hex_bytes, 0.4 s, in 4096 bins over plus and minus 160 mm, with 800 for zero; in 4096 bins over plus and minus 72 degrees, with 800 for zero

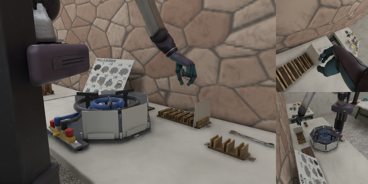R 205 175 963, 1 100 -1, 93 -1 -37, 15, tips 15 32 124, 24 62 125, 6 62 125, -10 40 66, -22 39 59. Base. Camera 1189, 0 22 98, 100 2 0

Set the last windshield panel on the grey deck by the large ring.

89CA6C93F8138069CDD7A800800800800800800800800800800800800800800800800800800
